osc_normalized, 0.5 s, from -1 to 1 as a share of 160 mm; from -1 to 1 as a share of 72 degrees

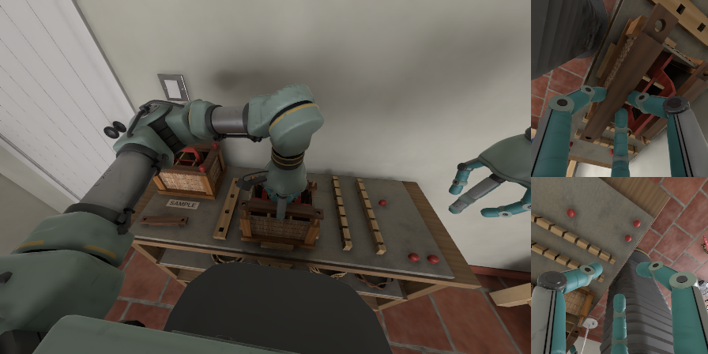R 376 -377 264, 0 0 -100, -100 -2 0, 51, tips 0 -34 147, 29 17 147, -29 17 147. L 373 2 197, 5 1 -100, 51 86 3, 26, tips 0 20 144, 24 -13 146, -14 -5 144. Base. Camera 106 7 565, 69 9 -72, 13 -99 0

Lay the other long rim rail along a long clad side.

[0.000, 0.002, 0.001, 0.000, 0.000, 0.000, 0.27, 0.000, 0.000, 0.000, 0.000, 0.000, 0.000, 0.000, 0.000, 0.000, 0.001, 0.001, -0.007, 0.000, 0.000, 0.000, 0.84, 0.000, 0.000, 0.000, 0.000, 0.000, 0.000, 0.001, -0.006, -0.002, 0.000, 0.000, 0.000]
